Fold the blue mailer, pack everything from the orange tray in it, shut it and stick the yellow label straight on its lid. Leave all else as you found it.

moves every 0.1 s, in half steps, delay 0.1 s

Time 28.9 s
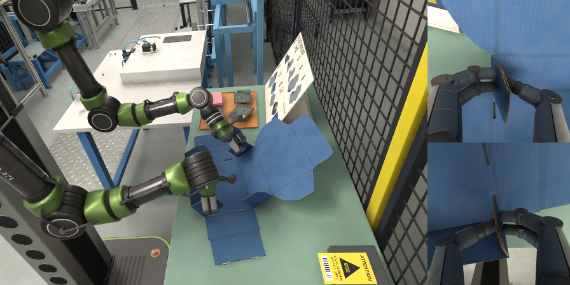C540 R479686396501600499504499400000t500493628i512507630m488511631e395643365 L508683457559580503504500400001t500508631i512489630m488491631e388645473

R526528505501506516500i500496497m500490495 L463520490t500492494i500508496
R522528504501506513500i500497498 L464524491499506502500
R518522503501504508500 Lm500507497
L482520494
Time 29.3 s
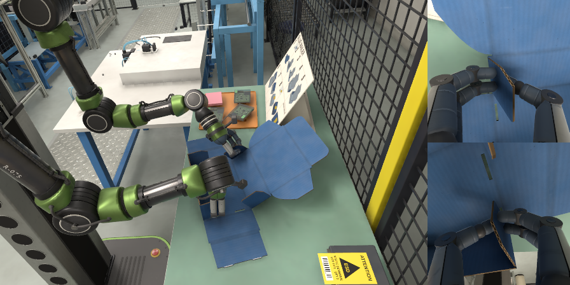C540 R483690396491600499501499400000t500492630i512506629m488514632e403641366 L503685456560580501502500400003t500509632i512488631m488491630e383645473

Rt500505497i500498499 L486518495500504503500m500506498
hold
R502504504500502500500t500504498i500498500m500487493 Li500508496
R502504504
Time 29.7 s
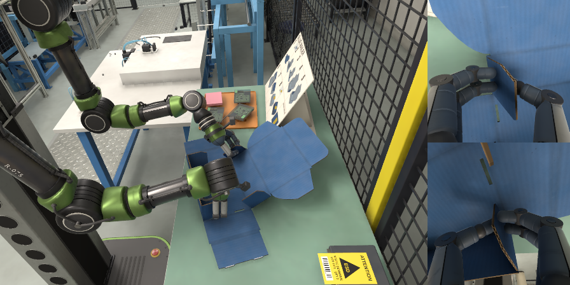C540 R484691396490599500501500400000t500493629i512507629m488514632e405640367 L502686456560580501501500400003t500509632i512488630m488491630e382645473

hold
Rt500506497i500497499m500483490 Lt500489492i500510496m500507498
Rt500511492i500493496m500479486 L492506497t500484487i500514493m500512495
Rt500515489i500490494m500476484 L498502499499502502500t500480482i500517490m500515492
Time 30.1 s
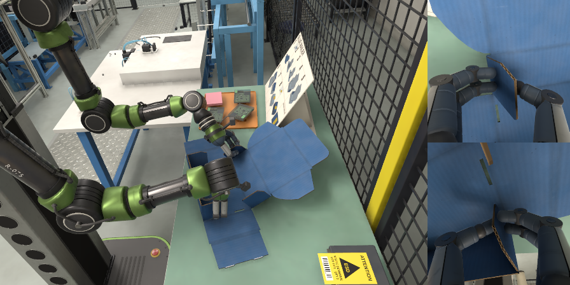C540 R484691396489599499500499400000t500493629i512506629m488514632e405640367 L502686456560580501501501400003t500509631i512488630m488491630e382645473

R502504504 L508500499498502496500
R504504505m500476483 L519500494499502487500i500518490
L528498493499502482500t500482485
R505504504 L530498490499504477500
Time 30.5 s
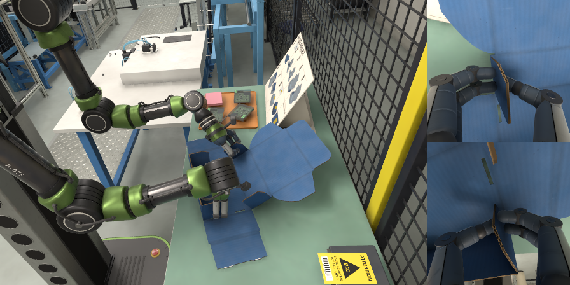C540 R484691396489599499501499400000t500494628i512507629m488514632e405640367 L504686456562578501501500400000t500507629i512488630m488491630e383645473

L532498491499504477500
R505504504 L530498493501504476500
L532498494501502476500
L529496494499502477500
